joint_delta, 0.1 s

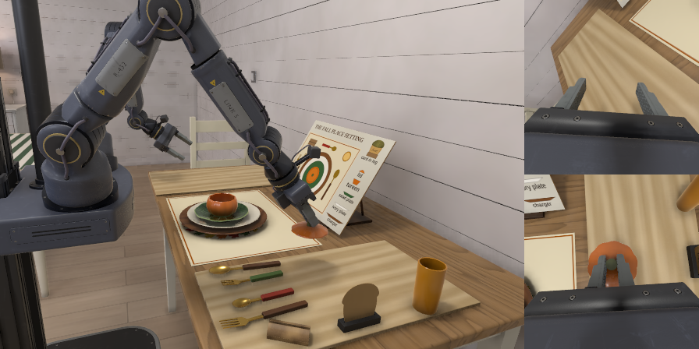R joints 15 36 -8 103 8 3 147, 566 -350 145, 57 0 -82, 0 -100 0, 16. L joints 40 28 -22 123 104 50 -27, 405 436 152, 81 -12 -57, -49 -67 -56, 79. Torso joints 537. Base. Camera 155 -1030 478, 37 89 -28, 93 -37 4

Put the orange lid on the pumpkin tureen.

R430478481568512471497484 B500500500
